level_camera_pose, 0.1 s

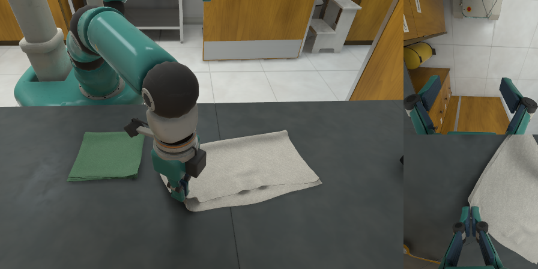R -33 424 291, 1 100 3, 51 -3 86, 2. L 17 260 932, 0 100 0, -5 0 100, 96. Camera 1350, 1 69 73, 100 -2 0
R492606323501600503551497586002 L504565483500600500495500600096

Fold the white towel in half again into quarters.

R492605323501600503551497586000
